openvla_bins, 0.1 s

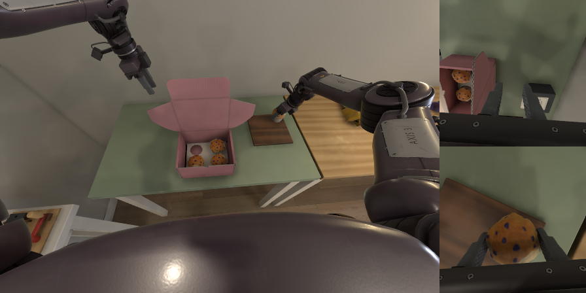R 324 -177 814, -18 28 94, 82 -48 30, 74. L -258 -223 553, 17 52 84, -9 -84 53, 31. Base. Head -6 57. Camera 645, 0 -54 -84

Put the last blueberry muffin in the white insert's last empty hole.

128 128 128 128 128 128 165 128 128 128 128 128 128 72 128 128 128 128 128
